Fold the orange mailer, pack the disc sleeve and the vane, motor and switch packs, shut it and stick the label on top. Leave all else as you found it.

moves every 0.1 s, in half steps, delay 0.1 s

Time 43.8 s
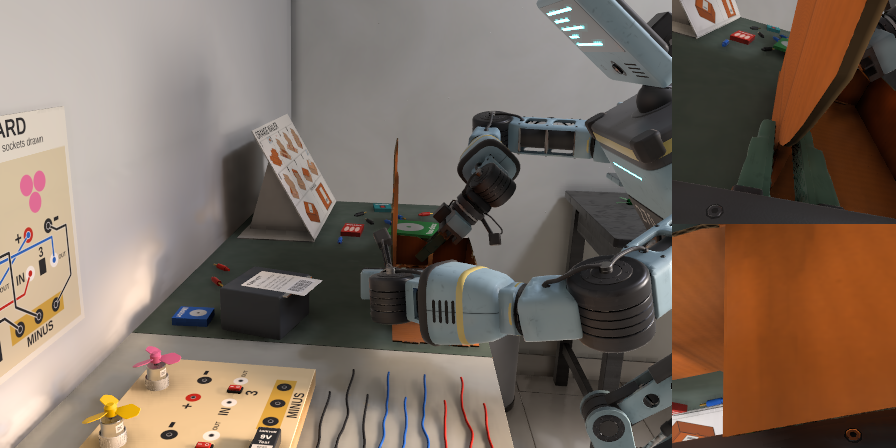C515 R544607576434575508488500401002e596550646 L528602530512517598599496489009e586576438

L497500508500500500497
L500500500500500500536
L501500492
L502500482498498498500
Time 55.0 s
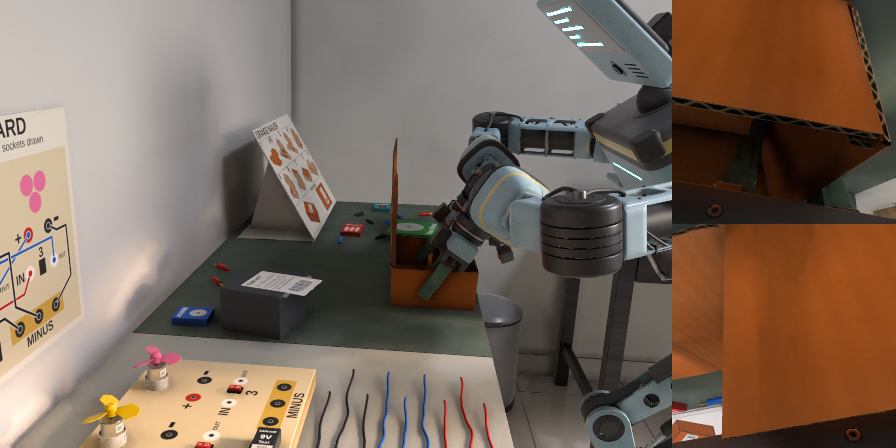C515 R544607577434575508488500401002e596550646 L540608522446584504489497401026e578556444

L496502488502498498490
L497502492498500498491
L497502494496500499491
L497502496496498499493
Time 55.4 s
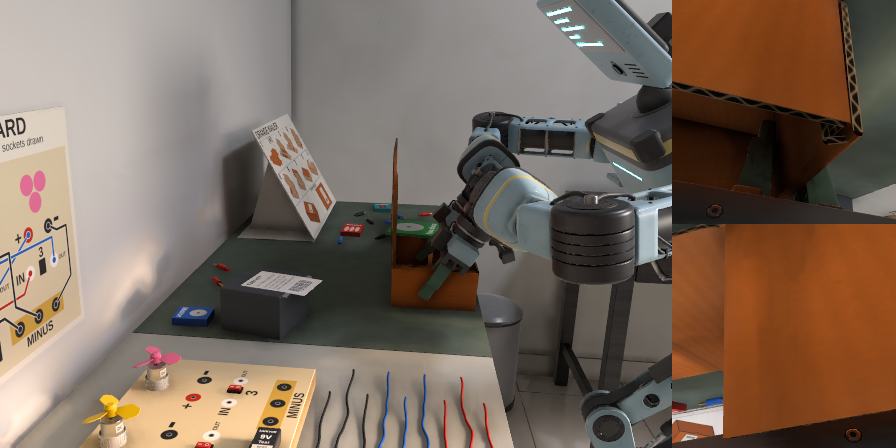C515 R544607576434575508488500401002e596550645 L540608520447585507489502401014e579557440

L498502498496498501494
L498502500498500500495
L498502500500500500495
hold
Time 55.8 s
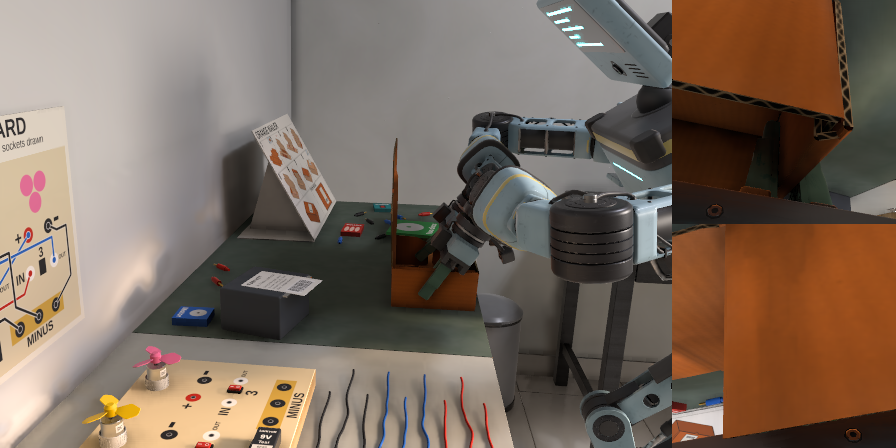C515 R544607576434575508488500401002e596550645 L540608519447585506489500401009e579556441

hold
L498508500500500500508
L498516500
L498524500
L498528500500500498508
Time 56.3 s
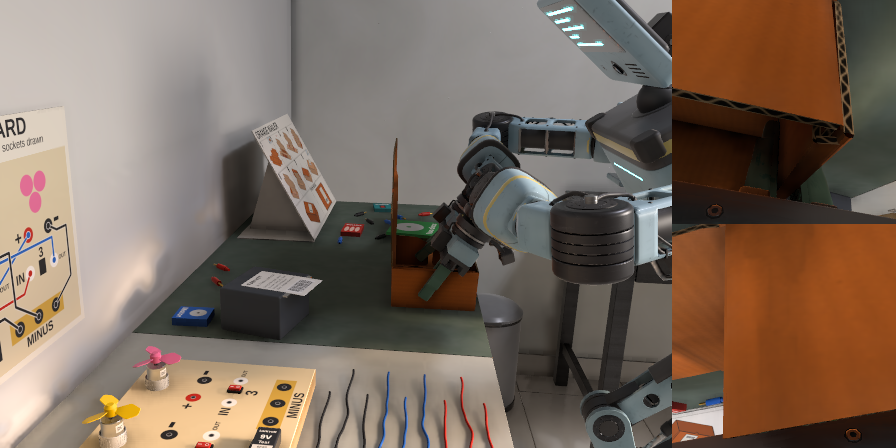C515 R544607576434575508488500401002e596550645 L540608519447584506489500401010e579557441

L500524500
hold
hold
hold
L498522500
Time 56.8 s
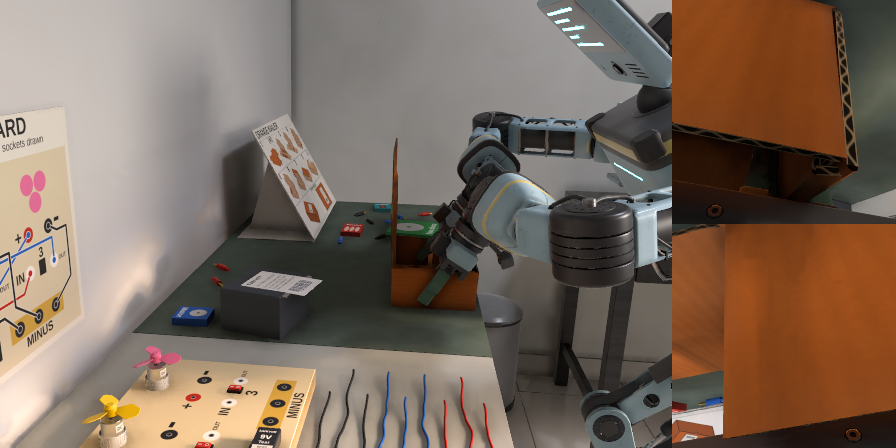C515 R544607576434575508488500401002e596550645 L540610519448585506489500401010e579558441

L498532500
L498538500
L498544500
L498544500
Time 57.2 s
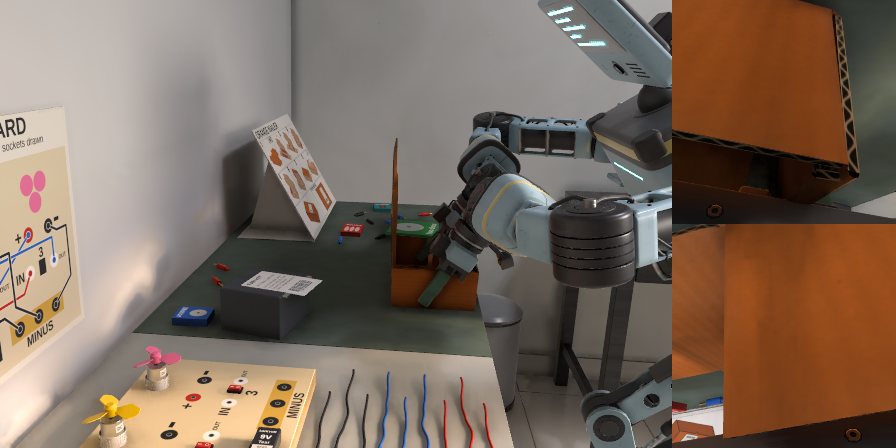C515 R544607576434575508488500401002e596550645 L540611519449586505489500401010e579558441

L496544501
hold
L496540501
L496524501
L496508501
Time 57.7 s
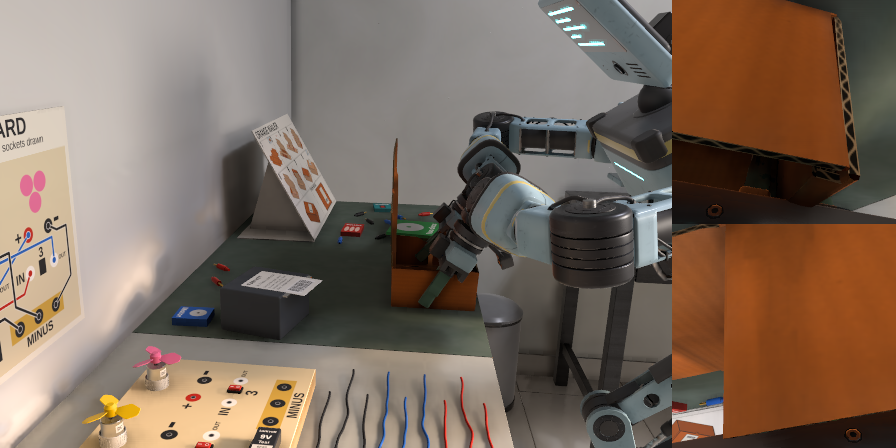C515 R544607576434575508488500401002e596550645 L540612520450586505489500401010e579558441

L496504501
L496504501
hold
hold
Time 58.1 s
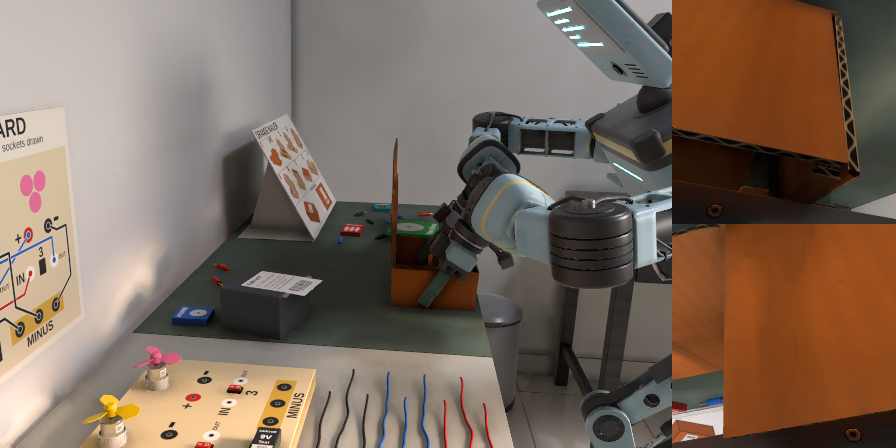C515 R544607576434575508488500401002e596550645 L540611519449586506489500401010e579558441

R500506500500500500529 L496502501501500504490
R500504500 L496498501
R500496500
R504482499500500502500
R510458499
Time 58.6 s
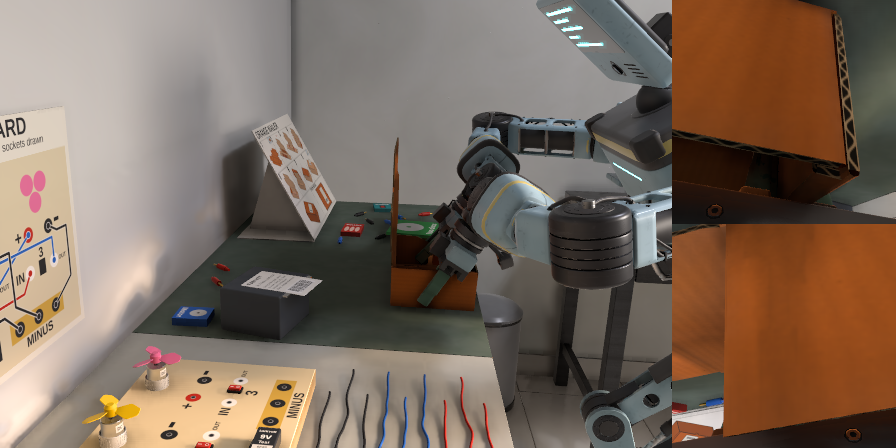C515 R544607576434575508488500401030e596550645 L540611520448585506489500401009e579558441

R516440498e505462507
R516432498e504458501
R512432502498500500468e509460509
R509446523492498497500
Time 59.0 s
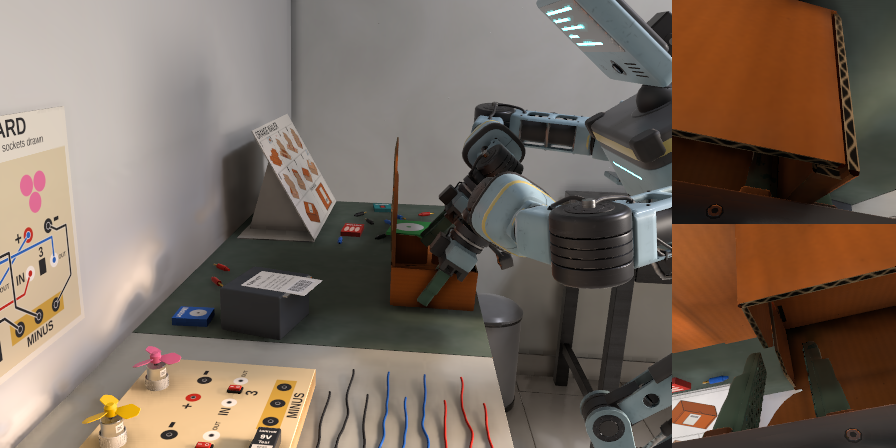C515 R547594576433574508488500401031e598541647 L539611519448585506489500401009e579558441

R505458548483494494500
R505468566472490490500
R506474572462488487500
R504482574455488484500
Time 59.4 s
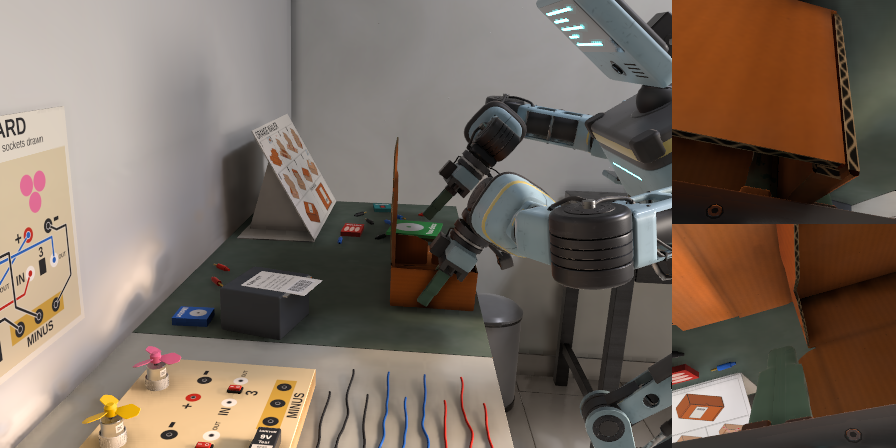C515 R549585587438578492493485401000e613542666 L539611519448585506489500401009e579558441

R504486576453490484500e606522578
R504494576452492486500e601524563 L500500498506500499500
R504502576452492486500e591528548 L500500498514500500500
R504512574454494486500e580528536 L500500498522500499500
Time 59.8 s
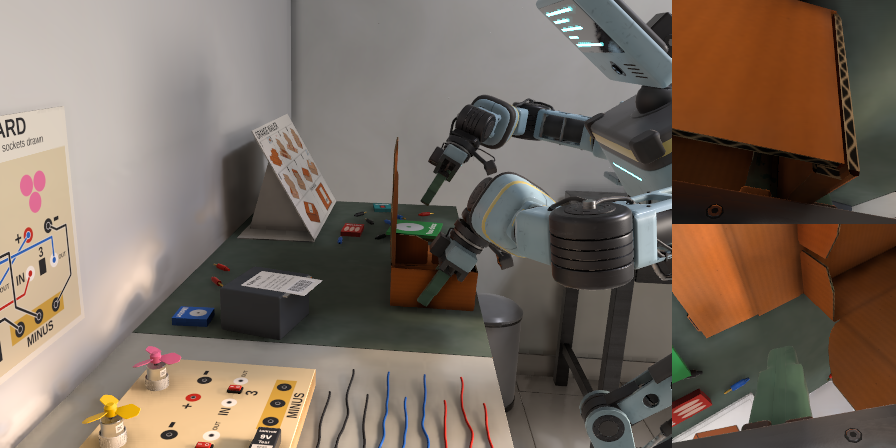C515 R550582601447577464496456410000e630546678 L539611519448585507489502401009e580558440

R502522572454496486500 L499500496524498497500
R502536558458496490500 L500500498522500497500
R501552538467498492500 L500500500518500498500
R499564510481498495500 L500500500512500498500
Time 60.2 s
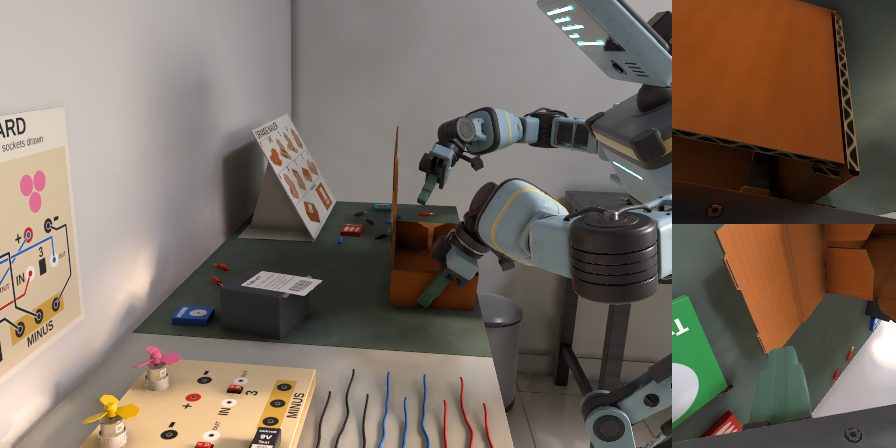C515 R550588618456563436493427432000e645554684 L540611519450584522490519402009e585560432

R498568486
R498552468
R497532460500500500500
R494512456
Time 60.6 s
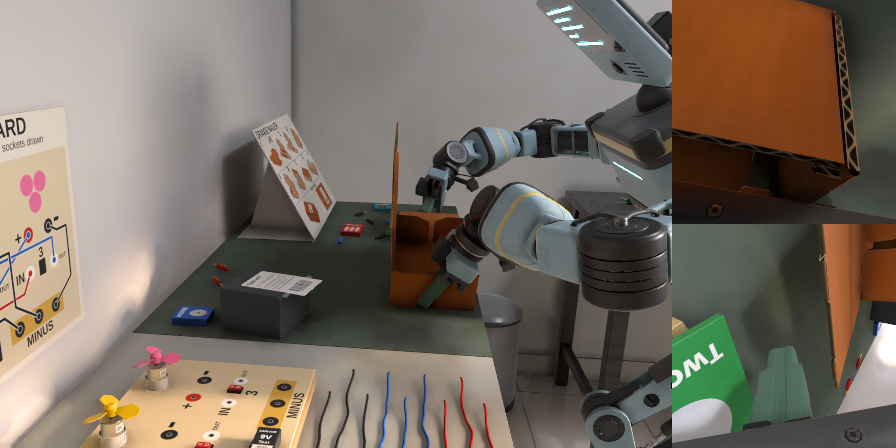C515 R549600615458561433492424436000e643558683 L540611519450583524490522403009e586561431

R494504456e477496493 L500500500498500500500
R497498464 L500500500490500501500
R496494474 L500500500482500504500
R498482488 L500500502478500505500
